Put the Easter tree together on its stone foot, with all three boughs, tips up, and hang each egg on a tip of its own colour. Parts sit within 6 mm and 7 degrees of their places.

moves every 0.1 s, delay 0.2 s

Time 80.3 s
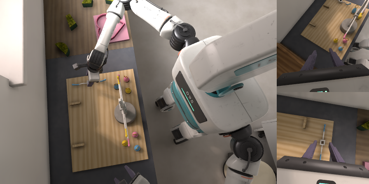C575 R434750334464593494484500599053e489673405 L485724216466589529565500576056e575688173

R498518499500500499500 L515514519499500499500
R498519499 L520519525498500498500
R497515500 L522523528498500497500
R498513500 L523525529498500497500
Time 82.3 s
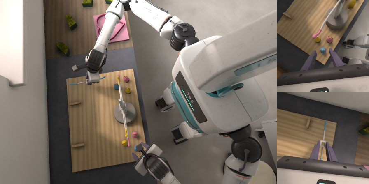C575 R436745330466593490470500595024e489673406 L503747242473593523564500576056e576699176

R514464485500482499500
R515463484500482499500
R515462484500483500500
R516462484500483500500
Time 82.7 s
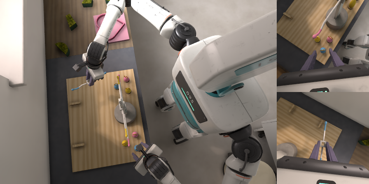C575 R442728324470594481445500583024e490668407 L503747242473593523564500576056e576698176

R517462484500482499500
R518461483500482499500
R518461482500483500500e496483492
R519461482500483500500e495483490
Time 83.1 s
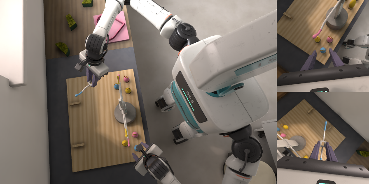C575 R450711317477594473424500565024e489664404 L503747242473593523564500576056e576698176

R521461482500483500500
R522463481500482499500
R522464481500482499500
R523466481500483500500
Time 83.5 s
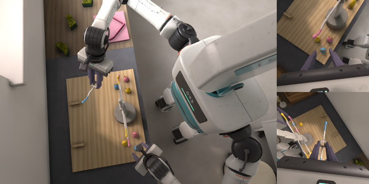C575 R459694309485594468410500543024e486656399 L503747242473593523564500576056e576698176

R524467481499483500500
R525470481499482500500
R526473480500482500500e496482480
R527478480500483500500
